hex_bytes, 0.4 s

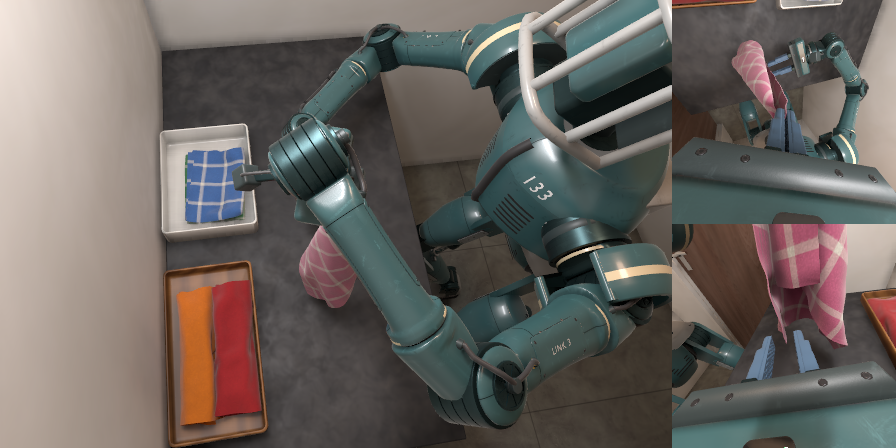R 64 918 409, 41 28 -87, -91 1 -42, 28. L 35 614 335, 17 92 36, 15 -38 91, 2. Camera 1063, 5 91 42, 100 -6 0

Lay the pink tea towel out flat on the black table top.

7FC808886800800800C2B800800800800800800FFF
